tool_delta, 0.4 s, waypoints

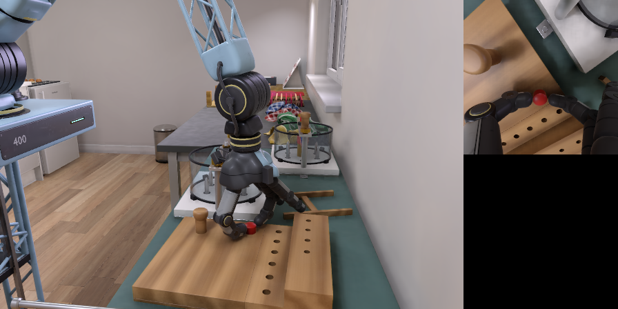R 35 369 686, 6 100 4, 76 -7 64, 27, tips 0 -27 158, 30 121 160, 0 24 160, -30 124 158. Camera 406, 0 29 96, 100 1 0

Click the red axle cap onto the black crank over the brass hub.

R500500503500500500494t500502499i500502498m500493497r500499500
